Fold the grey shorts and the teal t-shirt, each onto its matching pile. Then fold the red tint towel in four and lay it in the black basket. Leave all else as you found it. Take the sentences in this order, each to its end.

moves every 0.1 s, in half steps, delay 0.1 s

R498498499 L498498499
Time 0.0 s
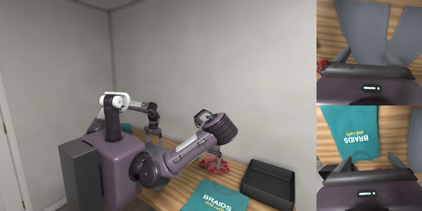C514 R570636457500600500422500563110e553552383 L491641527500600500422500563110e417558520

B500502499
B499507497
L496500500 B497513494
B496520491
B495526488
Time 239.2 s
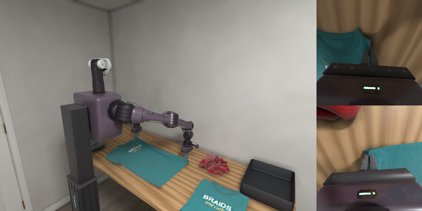C514 R556687546494600493435491425004e519584498 L441687647494600493565510576004e401582601

R508502511503500499500e464514549 L508504511503500499500
R503502508504500497500 L508502506504500497500
R503500504 L504498502
hold
R492494498501498498500
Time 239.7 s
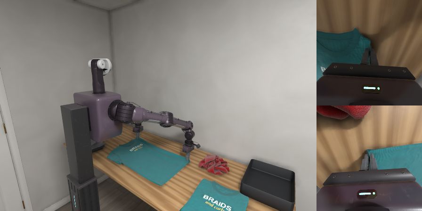C514 R559689550494600495435492425004e511587509 L444688651495600495565507576004e409588594

hold
hold
hold
hold
R492496494
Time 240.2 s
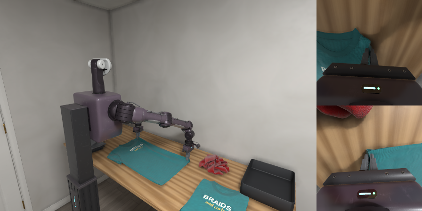C514 R559689551495600495435493424004e510587509 L444689651495600495565507576004e409588594

L493494492
hold
hold
hold
R493498492501502498508 L494496495502500496510
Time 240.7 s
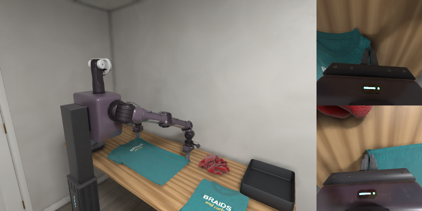C514 R559689551495600495435493424004e510587509 L444688651495600495565507576004e409588594

R494496495504502496520 L496498496504500496520
R496494498509500491500 L498500499508500493500
R504488504513500488523 L505492503512502490523
R508484511514500489500 L508480511513502488500
R508480515514500489521 L509478513513500487518
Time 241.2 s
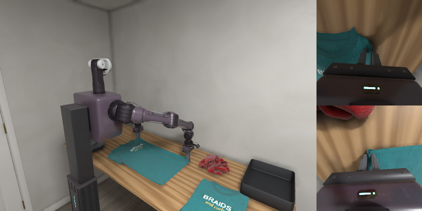C514 R561688552502600502434503425020e519584497 L446688653502600502566497575023e402585600

R507472513512500490500 L505474507513500488500
R503462508509500491506 L504464502509500491506
R501456503508500493500 L503454499507500495500
R497452496507500495505 L497450496504500496505
R485448481503500499500 L485450481
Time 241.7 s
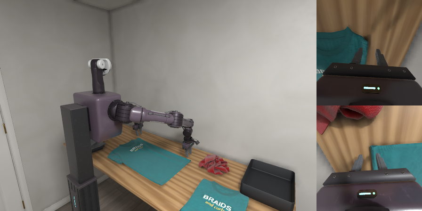C514 R562678555510599512435516425044e525579486 L448678655510599512565485575045e387577608

R469448464496500503505 L467450463497500501504
R450448448496500504500 L451448446496500503500
R437452433496500504504e510474431 L438452431496500504505
R433460424496500503500e505476427 L431460423496500504500
R431470423496500504500 L431470423496500504500
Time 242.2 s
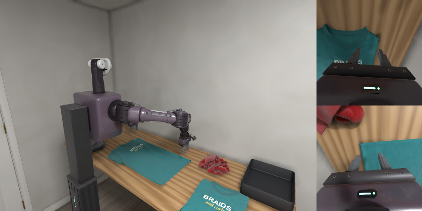C514 R551665542509599510435513425053e529572468 L437665642509599510565487575054e368569611

R434488427495500506500 L437488426493500505500
R439500434495500506500 L440500432493500505500
R443510436493500505500 L442510433493500505500
R442512433493500505503 L440514432493500505503
R438514431493498505500 L438516431492500507500
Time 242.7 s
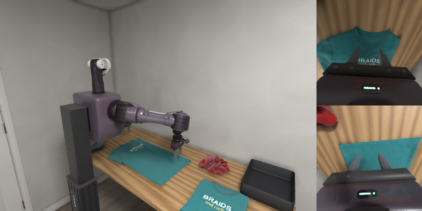C514 R534664522505600505435507425053e528570450 L420663622504600505565493576054e350568609

R439516434495500506500 L441516435493500505500e467500490
R453512447495500506500 L453514447494502504500e473500491
R466508461496500504500 L466508461496502503500e483500494
R483504480 L483504480
R494502495 L496500496
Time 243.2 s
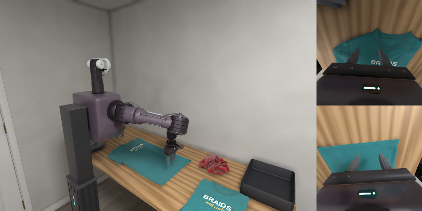C514 R522667507500600500434500424056e525570440 L407667608500600500566500575057e340568606

hold
hold
hold
hold
hold
L498500499
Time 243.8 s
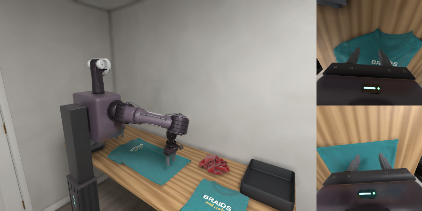C514 R522667507500600500435500424056e525570439 L407667608500600500566500575057e340568606

R500498500 L499502502
R502500501 L503502504
hold
hold
R496498498
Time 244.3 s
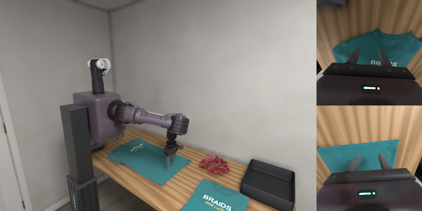C514 R522667508500600500434500424056e525570439 L408667609500600500566500575057e340568606

hold
R498500499 L498500499
R496510498 L496510496
R495522497 L491524491499498502500
R492538494 L487538487
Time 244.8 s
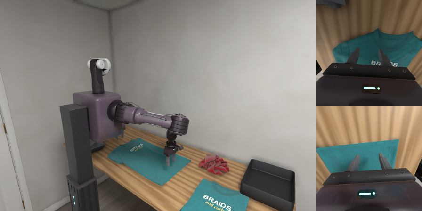C514 R522669508500600500435500424056e525570440 L407669608500600500566500575057e340569606

R488550492e504510515 L487550482
R488552492 L485554481
R492550494 L486550484
R493544496 L491544491
R496536498 L496536496
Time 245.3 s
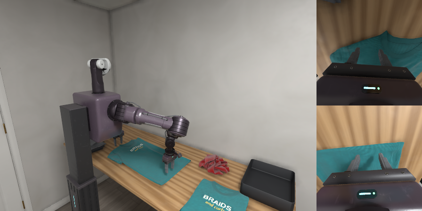C514 R519683506500600500435500424056e525574443 L404683604499600500565501576057e341573606

R498532499 L498530499
R499528497 L498528499
R498520499 L500522500
R498514499 L499514497
R498508499 L499506497
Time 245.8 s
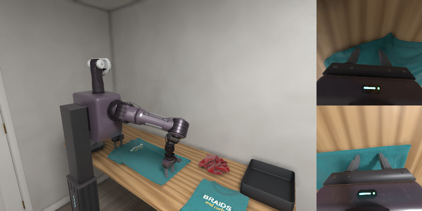C514 R519691506500600500435500424056e525577445 L404691604499600500565501576057e344577606

L498502499
L498500499500500500497
hold
hold
L498498499500500500509
hold
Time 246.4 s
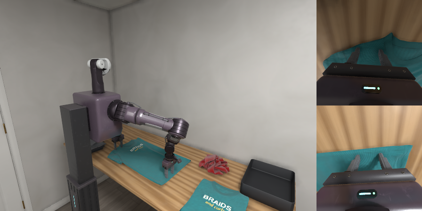C514 R519691506500600500435500424056e525578446 L404692604499600500565501576056e344578606

hold
hold
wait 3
R499502497 L499502497
hold
R498502499 L498502499
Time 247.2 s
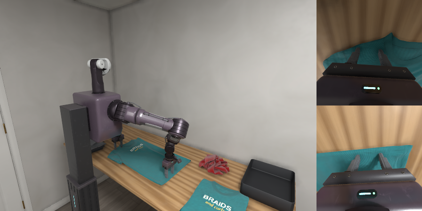C514 R519692506500600500435500424056e525578446 L404692604499600500565501576056e344578606

R498502499500500500497
R498502499500500500509 L498502499
hold
R498502499
L498502499
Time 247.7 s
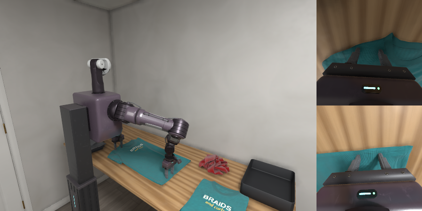C514 R519692506500600500435500424055e525578446 L404692604499600500565501576056e345578606

hold
R498502499500500500490 L498502499500500500490
R498504499500500500490 L498502499500498500490
R498502499500500500490 L498502499500498500490
L498502499500500500500
R498504499
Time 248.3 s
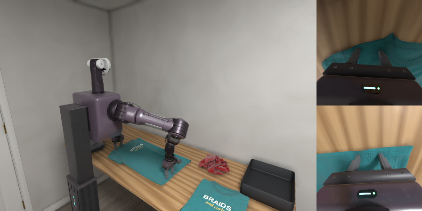C514 R519692506500600500435500424055e525578446 L404693604500600500565501576056e345578606

R498504499500500500497
L498504499500500500494
R499502497500498500497
hold
L498502499
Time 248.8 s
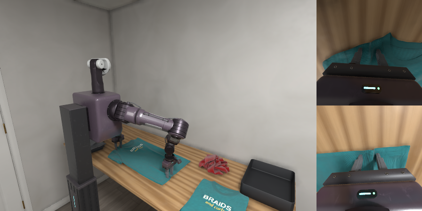C514 R519692506500600500435500424040e526578447 L404693604500600500565500576042e344578606

R498502499500500500490 L498502499500500500490
R498504499500500500490 L498502499500500500490
R497502496500500500497 L497502496500500500496
hold
hold
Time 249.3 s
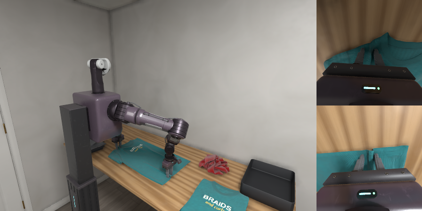C514 R519692506500600500435500424030e525578446 L404693604500600500565500576028e344578606

R498504499500500500496
hold
L498504499
R499504497500500500490 L498504499500500500490
R499504497500500500490 L498502499500500500490
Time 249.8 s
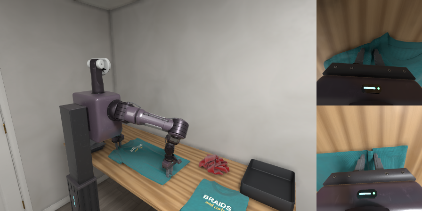C514 R519692506500600500435500424026e525578446 L404693604500600500565500576028e344578606

R499504497500500500497 L498502499500500500490
hold
L499504497500500500490
hold
L499502497
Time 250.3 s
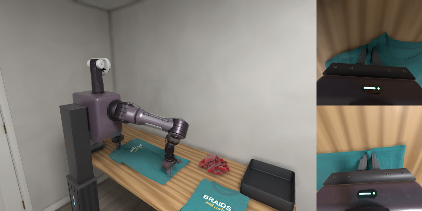C514 R519692506500600500435500424014e525578446 L404693604500600500565500576016e344578606

hold
R498504499500500500493 L498502499499500502493
R499504497500500500493 L498504499500500500493
L498504499500500500500
hold
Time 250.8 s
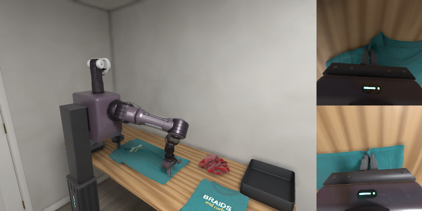C514 R519692506500600500435500424006e525578446 L404693604500600500565500576005e344578606

hold
hold
hold
R498502499
hold
R498504499
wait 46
R502496501 L501498503
R506488505 L504488506
R513476511500502500495 L508476511501500498500
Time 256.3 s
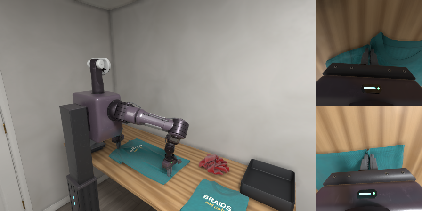C514 R520692506500600500435500424005e525578446 L404692605500600500565501576005e345578606

R514466512501502498500 L511468514
R514464512503500499500 L513464515503500499500
R514466512 L513464513503500499500
R513466513501500498500 L513466513503500499500
R515466514 L514466516
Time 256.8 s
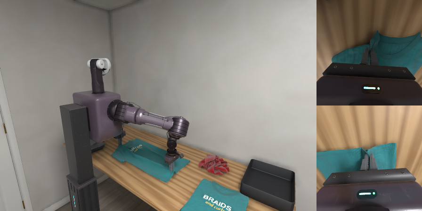C514 R524683510501600501435501424003e526575445 L408683609501600501565498576005e344575607

R517464515501500498500 L513464518501500498500
R516464517 L515464519
R516464517503500499500 L515464519503500499500
R517464520 L517462520504500497500
R521462521504500497500 L519462521
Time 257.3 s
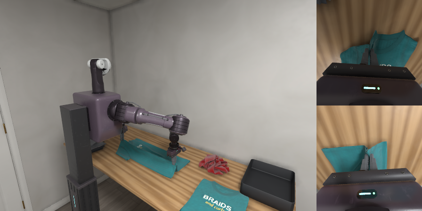C514 R529673515502600503435503424003e526573446 L413673614502600503565496576005e344572607

R521462524 L520464523504500497500
R522462527502500496500 L522462527
R522462527502500496500 L524462528504500497500
R524462528504500497500 L526462529
R526462529504500497500 L526462529504500497500e523484507
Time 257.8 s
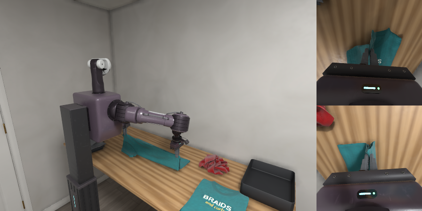C514 R535664522504600505435506424003e527571449 L418664621504600506565493576005e346569608

R528460530504502497500 L525462530504500497500e523480507
R526460529504500497500 L525460530504500497500
R525460530504500496500e506486528 L525460530504500497500
R527460531 L528460530504500497500
R527460531502500496500 L525460530504500497500
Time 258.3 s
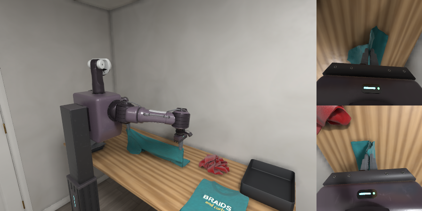C514 R543652532507599508435511425003e529568454 L427652631507599509565489576005e351565610

R524464528504500497500e504484527 L524462528
R518470522504500497500e504480524 L521470521501500498500
R513476515e503484521 L513478515504500497500
R506486505501500498500 L505486507
hold
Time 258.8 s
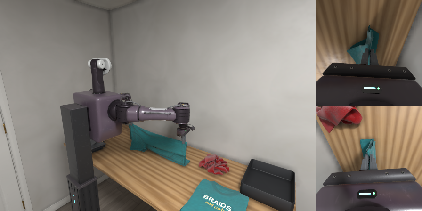C514 R548644538508599510435513425003e529563460 L432645637509599511564486575005e356561611

hold
L496500498
hold
hold
hold
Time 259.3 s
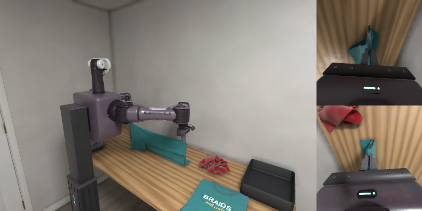C514 R549644538509599510435513425003e529563460 L432644637509599511564486575005e356561611

R498498499
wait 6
R504494506 L504494504
R513488515503500499500 L513488515501500498500
R522482527504500497500 L522482527502500496500
R530478535504500496500 L530478533504500497500
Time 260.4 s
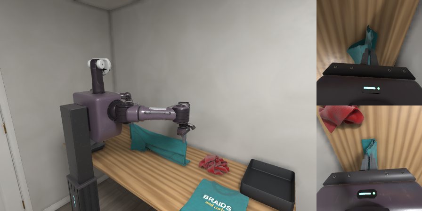C514 R550643540509599511435514425003e530563461 L434643639509599511564485575005e358561611

R531476536504500496500 L533476537504500497500
R529476532504500496500 L530476533504500496500
R521480526505500494500 L521480524504502496500
R514486516505500494500 L513486515504502496500
R501492503 L501492503504500497500
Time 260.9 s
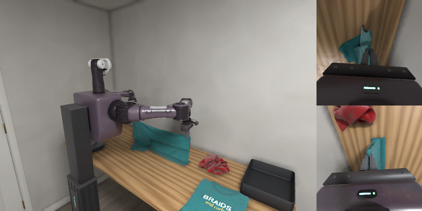C514 R558638549512598514436518426003e530561468 L442638648512598514564481575005e365559612

R489498490504500497500 L489498490504498497500
R480504477504500497500 L480504477504500497500
R470508465504500497500 L470510467504500497500
R464510460504500497500 L464512460504500497500
R462514456504500497500 L460512455504500497500
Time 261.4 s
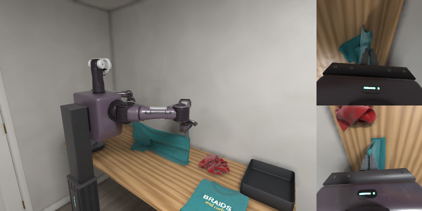C514 R555638546515597518436523426003e530562462 L439639645515597517564477574005e359560611

R460516455504500497500 L460514455502500496500
R460516455504500497500 L460516455502500496500
R464516460502500496500e492500462 L464516460504500497500e464504491
R469516464504500497500 L469518464504500497500e469502491
R472518470504500496500 L472520470504500496500
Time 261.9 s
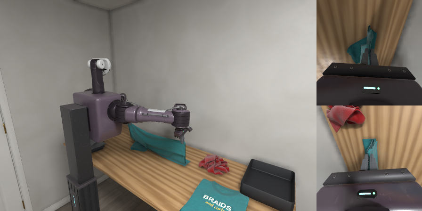C514 R545643534518596521437527427003e528564447 L429643633518596521563473573005e345562608

R476522472504500496500 L475522474504500496500
R478524473504500496500 L477524475504500496500
R479528476507500495500 L479526476504500496500
R479528479507500495500 L479528476505500494500
R479528476507500495500 L478530478507500495500
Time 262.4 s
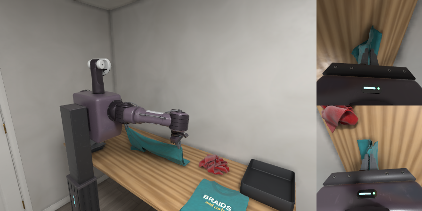C514 R539650527522594525438534429003e524566437 L423650626521594525562467572005e336565605

R479530476507500495500 L478530478506500496500
R480528477505500494500 L482528478504500496500
R485522481504500496500 L485524481504500496500
R488516487 L487516487504500496500
R495506493 L492506494
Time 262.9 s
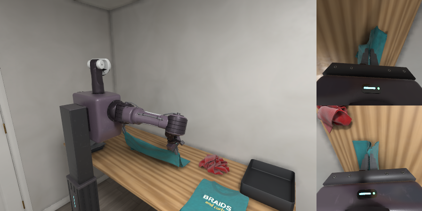C514 R534658521526592530440540431003e521567430 L418658620525592530560461570005e329567601

hold
hold
R498500499501500498500
hold
hold
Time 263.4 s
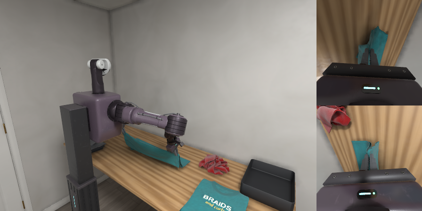C514 R533659521527591531440541431003e520567429 L417659619526591531560460569005e328568600

hold
hold
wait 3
R503504504 L503504504
R507510508 L507510508
R515516514 L513518515
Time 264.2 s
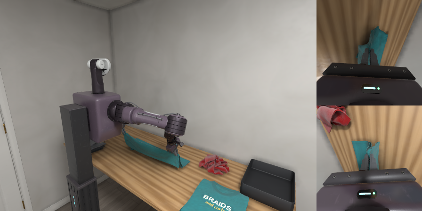C514 R533659521527591531440541431003e521567430 L417659620527591531559459569005e328568600

R519522521 L519522521
R519524521 L521522521
R516522517501498498500 L516522517
R510522512 L510522512
R504522506504500497500 L504522504503502499500
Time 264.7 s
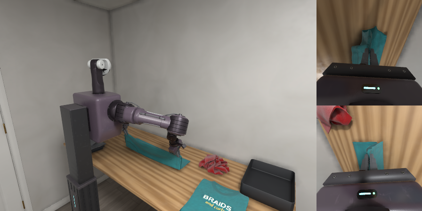C514 R538665526527591531441541430003e523569436 L422665625526592530560460569005e334570603

R497522496504500496500 L497522496504502497500e505502503
R492520489507500495500 L489520490505500494500
R485520481507500495500 L485520486508498493500
R480522477507500495500 L480522477507500495500
R480522477507500495500 L480522477507500495500
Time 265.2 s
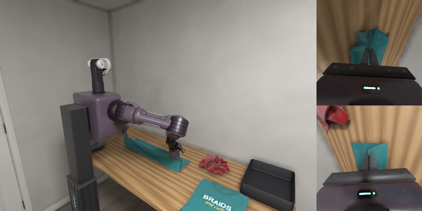C514 R538671526529589534442545432003e523571435 L422671625529590533559456568005e333572603

R479520479508500493500 L478522478505500494500
R479520479505500494500 L479520479505500494500
R479518479504500496500 L480520477504500496500
R480518477504500496500 L480518477504500496500
R482518478504500496500 L479518479504500496500
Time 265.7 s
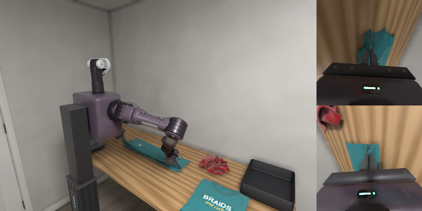C514 R532678520534586539445551435003e520572430 L416678619533586538556449565005e328574600

R479518479506500496500 L479518479504500496500
R479516479506500496500 L482518478504500496500
R481516479 L483514480
R485514481504500497500 L483514480504500497500
R484514483 L484514483
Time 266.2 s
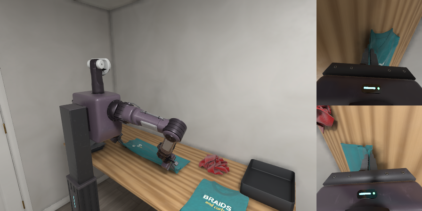C514 R527683513537583543446556437003e519573428 L411683612536583542554445563005e326575598

R484512483502500496500 L484514483503502499500
R486512484502500496500 L486512484504500497500
R486512484 L486510484
R488508487503500499500 L487508487501500498500
R490506488503500499500 L492506489
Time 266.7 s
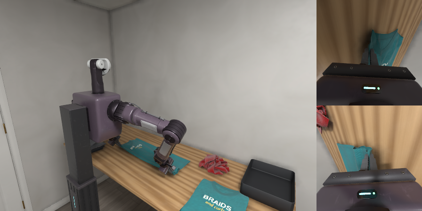C514 R523687509538581544447558438003e519574428 L407687608538582544553442562005e325577597

L495504493
hold
hold
hold
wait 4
R497498496501500498500 L496498498503500499500
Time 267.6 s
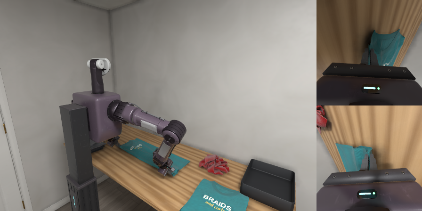C514 R522688508538581545448559439003e519575428 L406688607538581544553442562005e325578596

R494500495e503500504 L496500496
R491500491504500497500e504500506 L494500490502500496500
R493498492504500496500 L492498489504500496500
R492498489504500496500 L489500490e493510492
R490500488504500497500 L488500487504500497500
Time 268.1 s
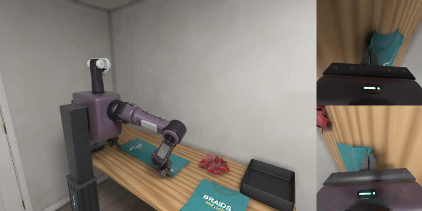C514 R521688506540579546449561440003e519575429 L405688605540579546552439560005e325578596

R490500488504500497500 L489498490504500496500
R489498490504500497500 L491498491504500496500
R493500492504500497500 L491500491504500497500
R494500495 L494500495
L497500496
